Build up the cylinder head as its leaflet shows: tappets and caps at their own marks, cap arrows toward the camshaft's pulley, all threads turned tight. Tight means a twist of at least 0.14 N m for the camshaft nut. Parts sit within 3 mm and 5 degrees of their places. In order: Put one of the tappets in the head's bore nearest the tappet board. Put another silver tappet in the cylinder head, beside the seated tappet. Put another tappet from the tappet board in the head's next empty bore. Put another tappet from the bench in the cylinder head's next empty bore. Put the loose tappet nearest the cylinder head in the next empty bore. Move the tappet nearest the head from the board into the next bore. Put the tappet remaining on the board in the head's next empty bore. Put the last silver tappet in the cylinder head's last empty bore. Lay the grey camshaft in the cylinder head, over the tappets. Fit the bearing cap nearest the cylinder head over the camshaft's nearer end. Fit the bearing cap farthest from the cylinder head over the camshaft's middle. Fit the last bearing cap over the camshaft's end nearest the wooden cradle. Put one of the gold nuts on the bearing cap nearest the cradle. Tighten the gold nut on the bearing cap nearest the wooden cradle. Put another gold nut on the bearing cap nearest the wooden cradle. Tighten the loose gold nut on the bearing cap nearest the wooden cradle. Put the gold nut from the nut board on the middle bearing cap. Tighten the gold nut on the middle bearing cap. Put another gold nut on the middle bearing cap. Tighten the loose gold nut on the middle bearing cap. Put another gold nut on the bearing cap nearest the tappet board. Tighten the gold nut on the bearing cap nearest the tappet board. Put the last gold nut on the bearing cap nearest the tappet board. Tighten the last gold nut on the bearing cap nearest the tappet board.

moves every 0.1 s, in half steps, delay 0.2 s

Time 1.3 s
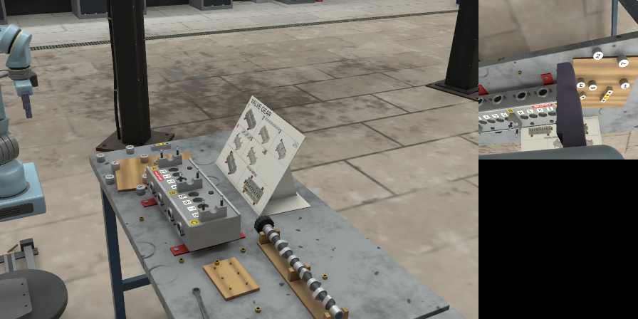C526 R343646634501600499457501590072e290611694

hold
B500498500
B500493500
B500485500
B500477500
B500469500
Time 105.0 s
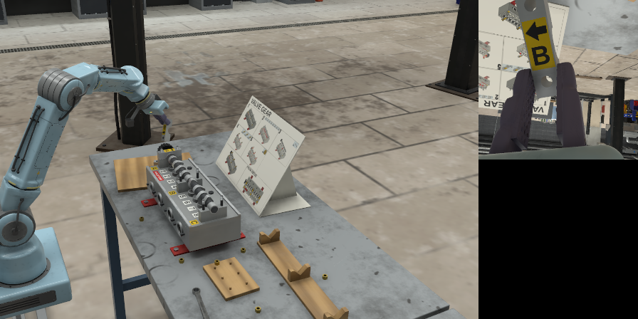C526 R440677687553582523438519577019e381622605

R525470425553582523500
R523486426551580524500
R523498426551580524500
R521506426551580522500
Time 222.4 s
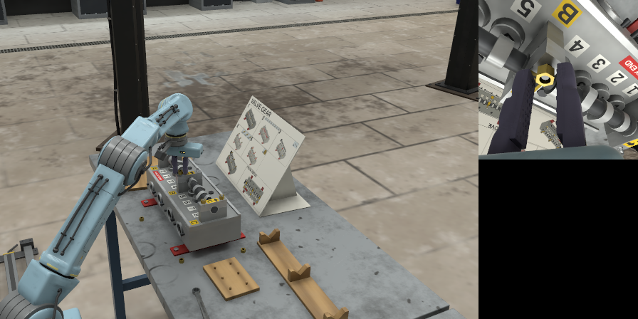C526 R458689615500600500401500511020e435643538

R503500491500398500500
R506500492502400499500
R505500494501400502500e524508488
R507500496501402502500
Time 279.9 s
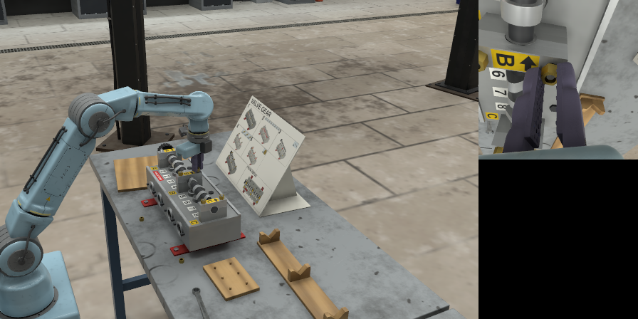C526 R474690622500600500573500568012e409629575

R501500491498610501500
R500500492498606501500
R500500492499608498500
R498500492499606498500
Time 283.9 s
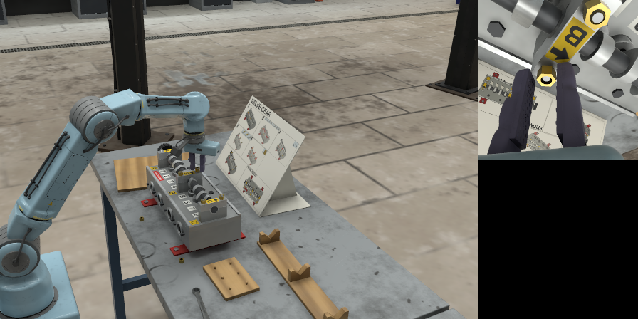C526 R471690621500600500403500522020e413629565

R503500491502398499500
R502500493501404502500
R506500498501424502500
R507500502502452499500
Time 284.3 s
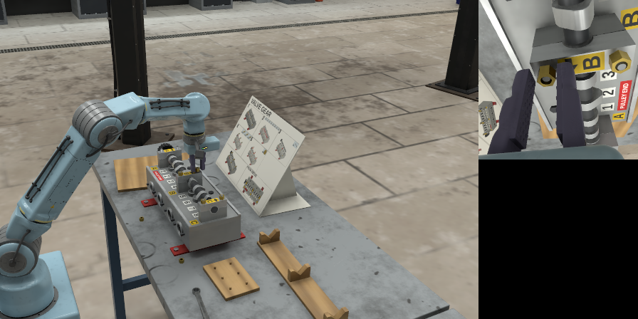C526 R471690619500600500415500447020e416629560

R503500503500476500500
hold
R502502499500500500500
hold
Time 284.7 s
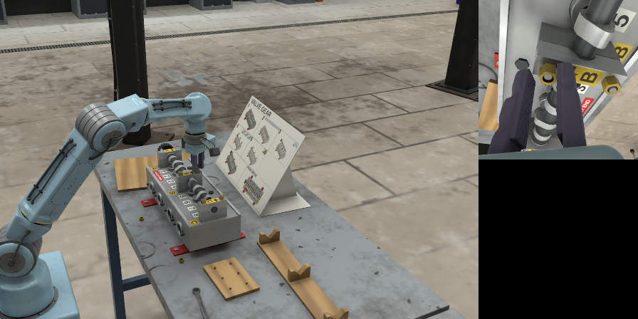C526 R472690619500600500443500418020e418631559

hold
R500500500500500500480
hold
hold
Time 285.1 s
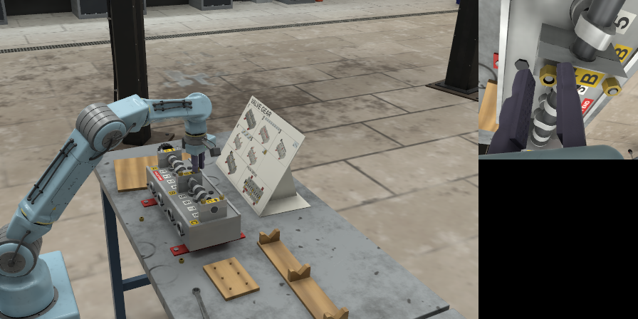C526 R472690619500600500443500418020e418631559

hold
R497500499
hold
R497500499500504500500
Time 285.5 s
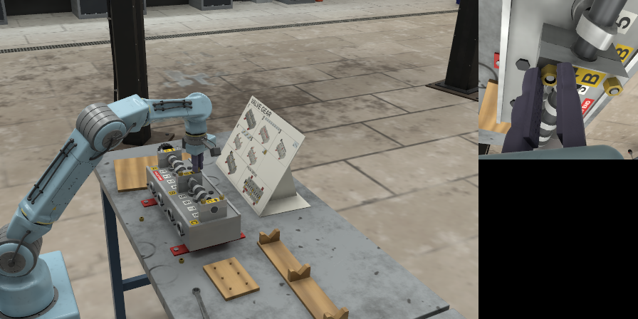C526 R472690619500600500443500418012e418631559

R498500501500520500500
R496500501498540501500
R497500503498568501500
R497500503498592501500
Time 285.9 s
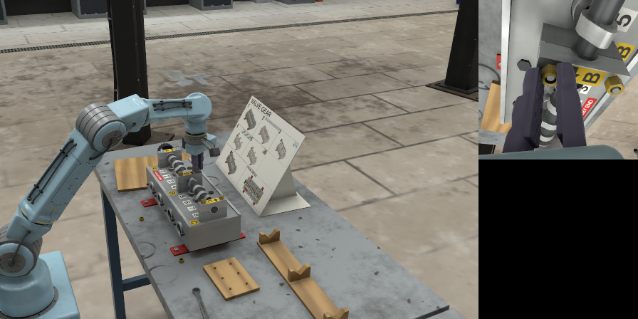C526 R472690619500600500438500422012e418631559

R497500505498600501500
R497500505497604499500
R500500506497604499500
R502500506500604500500
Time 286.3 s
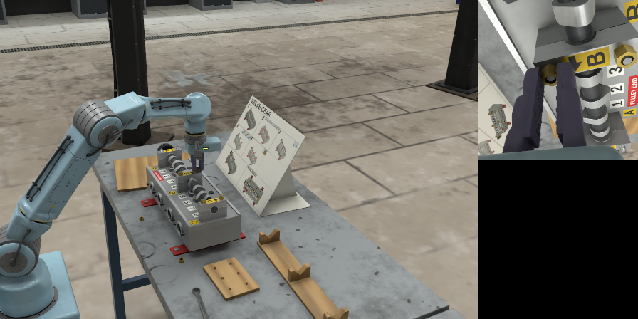C526 R472690620500600500404500473012e415629563

R504500505500604500500e493500513
R504500505497604499500
R505500503497604499500
R505500503497606499500
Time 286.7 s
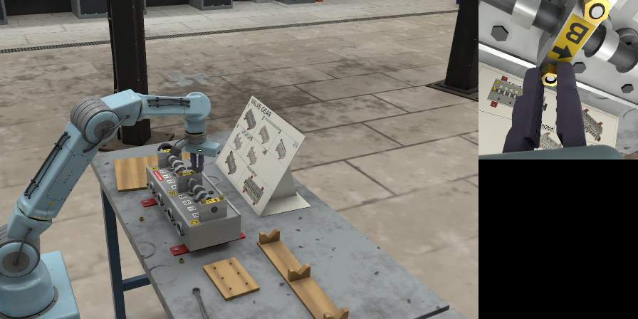C526 R472690621500600501413500549012e413629566

R507500502500608500500
R506500500500608500500
R508500500497610499500
R508500498497606499500
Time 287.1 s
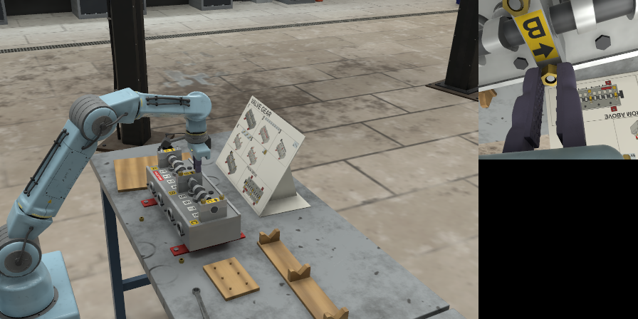C526 R472690622500600500474500597012e411629570

R507500496497606499500
R506500494498610501500e495502510
R506500494498610501500
R504500492497608499500
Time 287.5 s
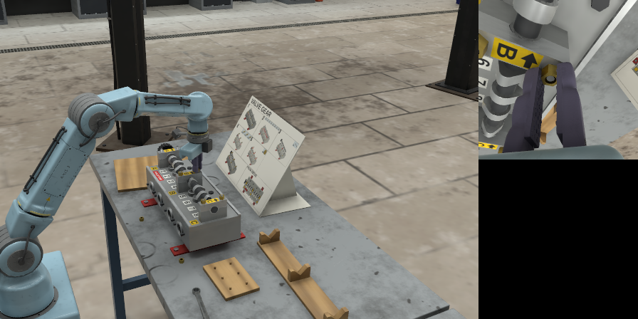C526 R474690622500600500553500585012e409629575

R503500491497608499500
R501500491499610498500
R501500491499610498500
R500500492498608501500
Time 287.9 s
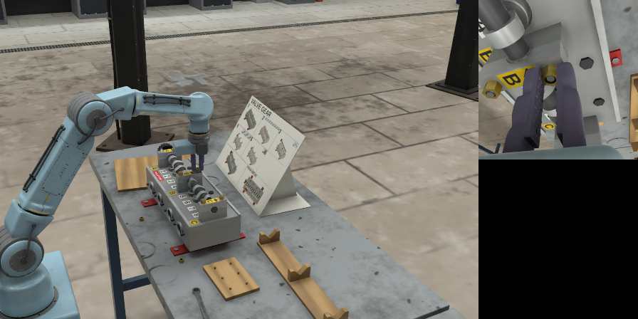C526 R474690621500600500598500520012e407629578

R497500490498610501500
R498498492497608499500
R496498493497588499500
R496498495499562498500
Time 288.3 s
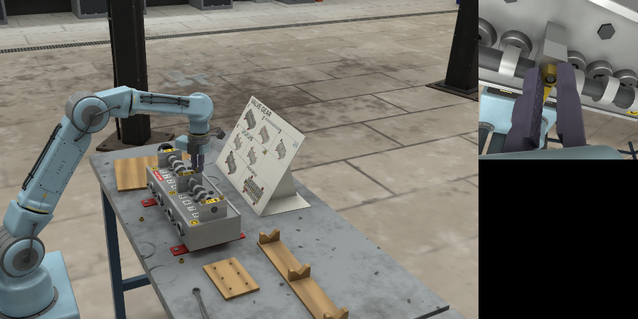C526 R474690620500600500581501441012e404629581

R499498496500534500500
hold
hold
R499498496500500500510
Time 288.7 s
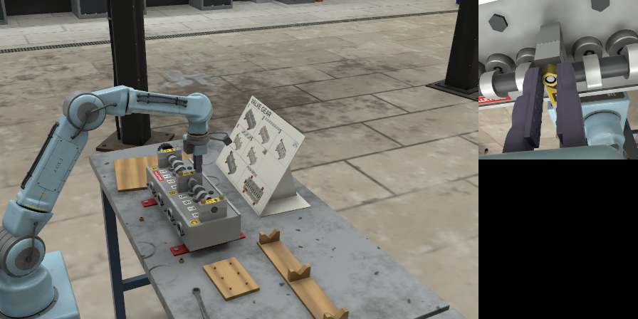C526 R474690620500600500543500410012e401629584

R499498498500500500508
hold
R500502500
hold
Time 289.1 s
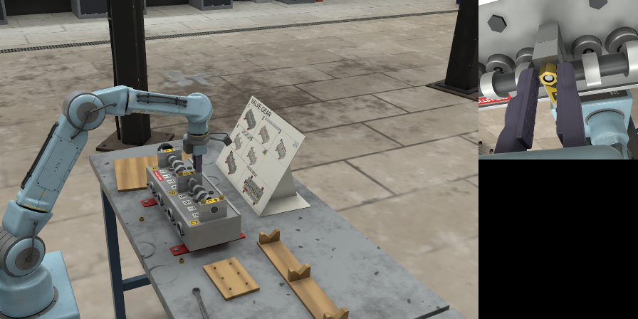C526 R474690619500600500542500409020e401629584

R501500497500486500500e505498490
R505500496500468500500
R508500498500442500500
R508500504500412500500
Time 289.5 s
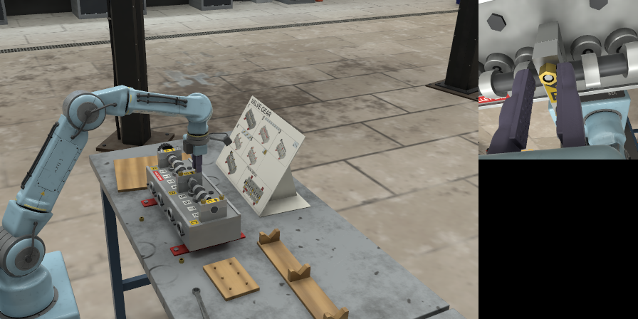C526 R474690619500600500546500411020e402629583

R506500506500396500500
R504500507501390502500
R501500510501392502500
R501502510501392502500
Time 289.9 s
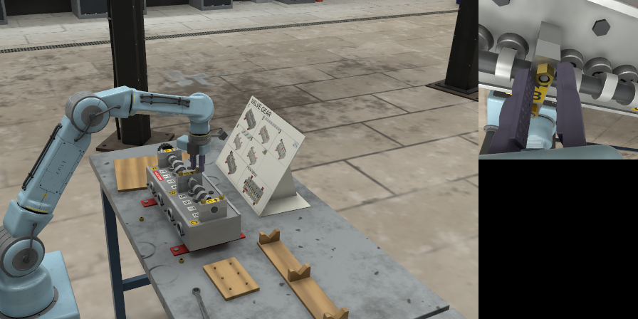C526 R475690619500600500588500453020e405629580

R499500509500394500500
R497500509500390500500
R494500508501392502500
R494502506501394502500
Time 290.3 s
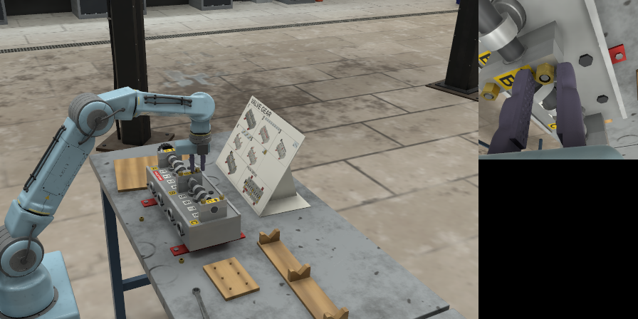C526 R476690621500600500595500532020e408630577

R493500504501390502500
R491498505503392501500
R492500502503394501500
R491500499500392500500e509498476
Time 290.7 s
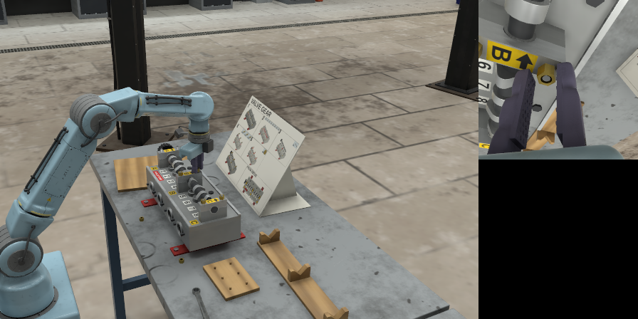C526 R474690623500600500541500591020e410630574

R489500499500392500500
R491500497502390499500
R492500496502394499500
R494500494500396500500
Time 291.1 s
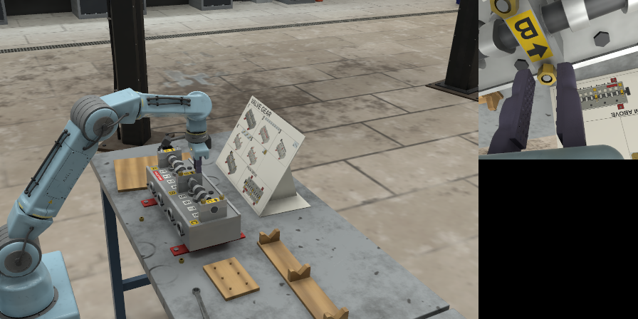C526 R472690623500600500462500592020e412629570

R496500493501396502500
R497500490501396502500
R499500490502396499500
R500500492502396499500
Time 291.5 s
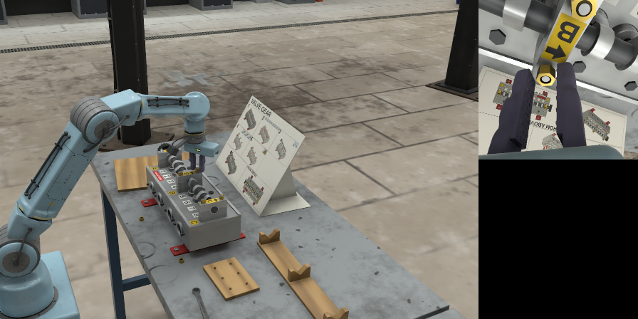C526 R471690622500600500407500537020e413629566

R501500491500398500500
R504500492501400502500
R505500494501406502500
R508500498502428499500
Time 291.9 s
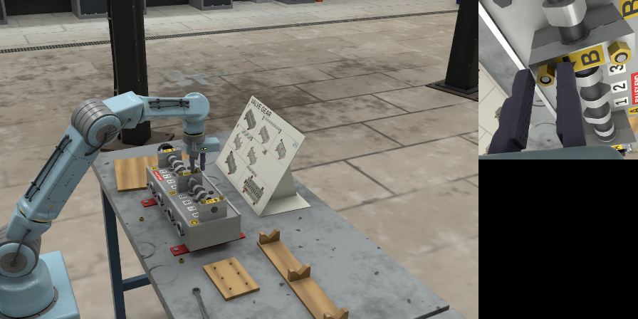C526 R471690620500600500408500461020e415629562

R505500503502458499500e514508490
R503500501500480500500
hold
hold
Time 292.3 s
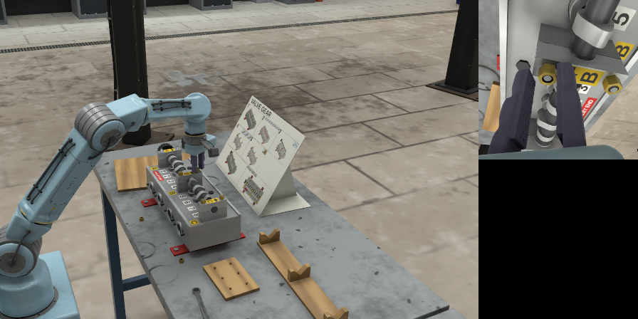C526 R472690619500600500441500419020e418631559

hold
R500500500500500500480
hold
hold
hold
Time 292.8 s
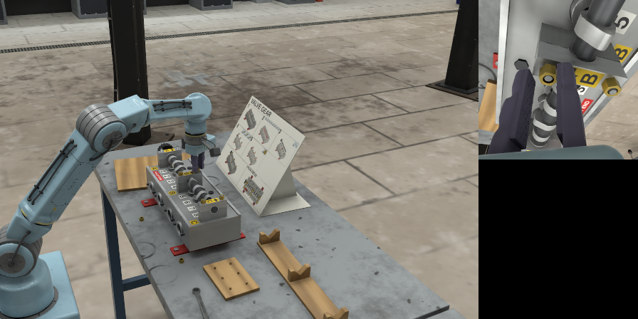C526 R472690619500600500443500418020e418631559

hold
hold
R497500499500508500500
R498500501500524500500
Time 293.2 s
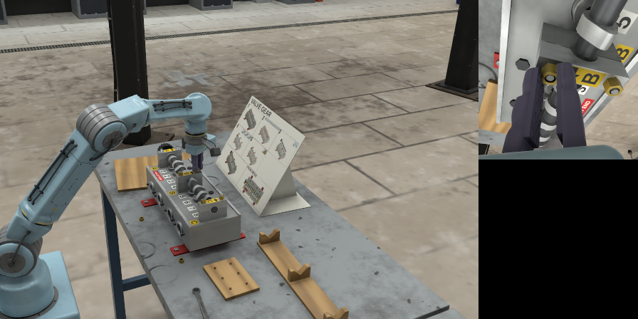C526 R472690619500600500443500418012e418631559

R498500501498546501500
R497500503498574501500
R497500503498594501500
R497500505498602501500
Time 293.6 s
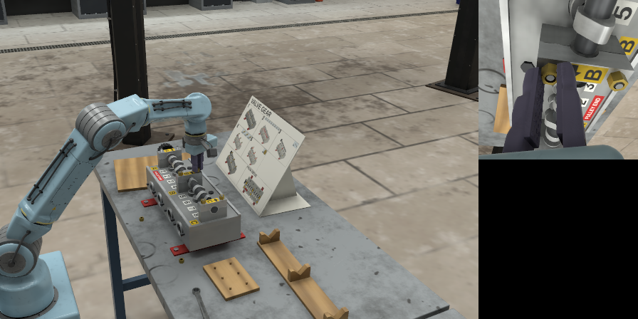C526 R472690620500600500429500429012e418631560

R499500504498604501500
R499500504497604499500
R501500504497604499500
R501500504498604501500
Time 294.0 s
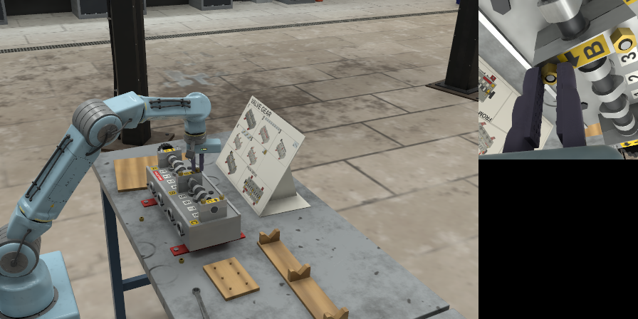C526 R472690621500600500400500496012e415629564

R503500503500604500500
R505500503497604499500e496500514
R505500503497606499500
R506500500500606500500
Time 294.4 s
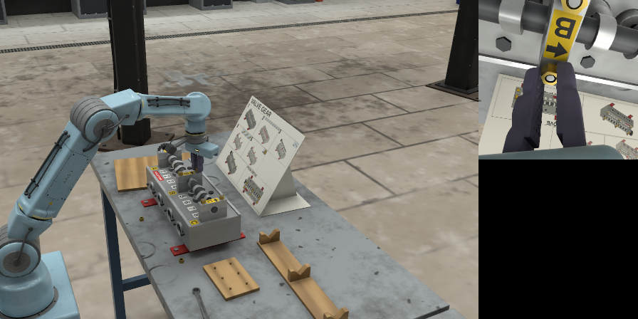C526 R472690622500600500427500568012e412629568

R506500500500608500500
R506500498498608501500
R506500498497610499500
R505500496497608499500
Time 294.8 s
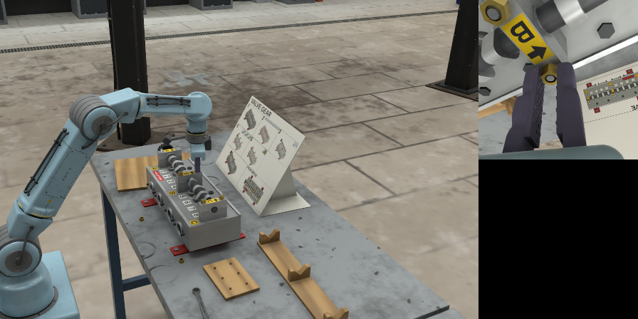C526 R473690622500600501498499600012e411629571

R505500494498608501500
R505500494500608500500
R504500492499608498500
R502500493497606499500
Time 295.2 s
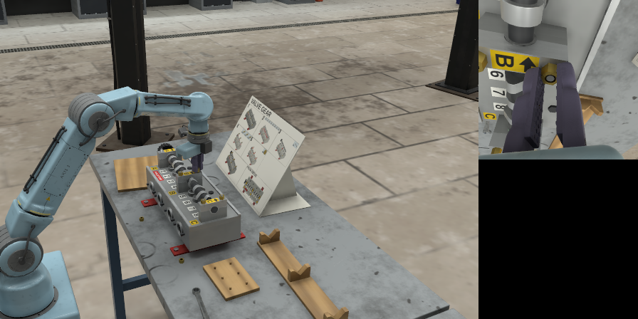C526 R474690622500600500572500569012e408629575

R501500491498608501500
R500500492500610500500e490500509
R498500492499608498500e488498508
R498500492497608499500
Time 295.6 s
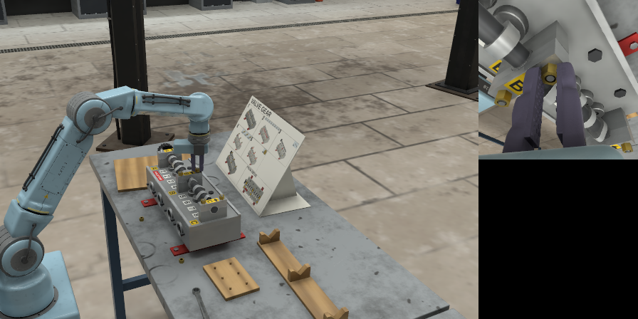C526 R475690621500600500600500494012e406629579

R496500493497604499500
R496500495499582498500
R497500497499558498500
R499500496498528501500
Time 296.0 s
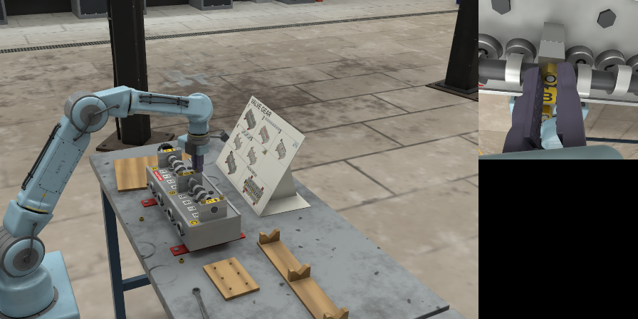C526 R474690620500600500565500424012e403629582

hold
hold
R499500498500500500510
R499500498500500500508
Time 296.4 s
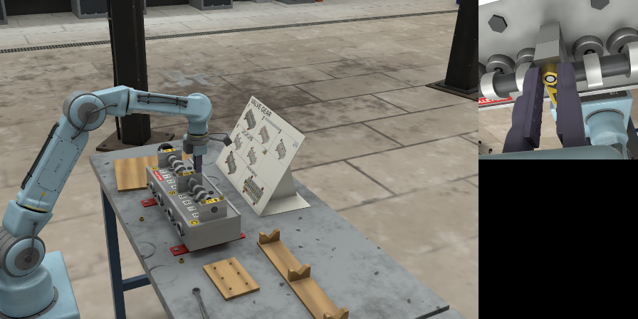C526 R474690619500600500542500409012e402629583

hold
hold
R500500500500496500500
R504500499500482500500
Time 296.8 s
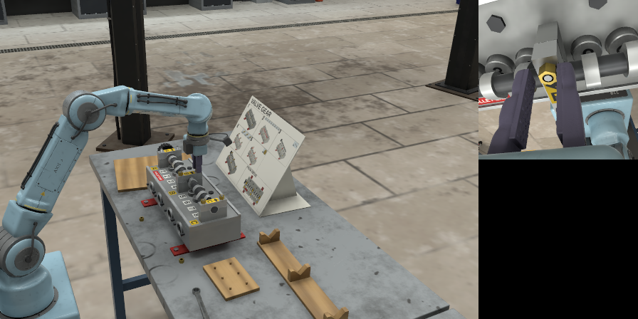C526 R474690619500600500542500409020e402629583

R505500496500464500500
R506500498500436500500
R507500502500408500500
R506500506500396500500
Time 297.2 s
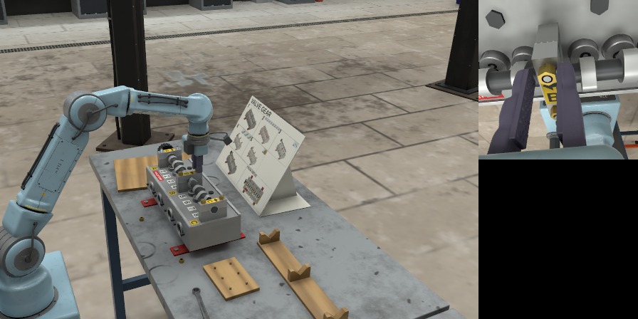C526 R474690619500600500554500416020e403629582

R505500509501392502500
R501500510501390502500
R501502510501392502500
R499500509500390500500
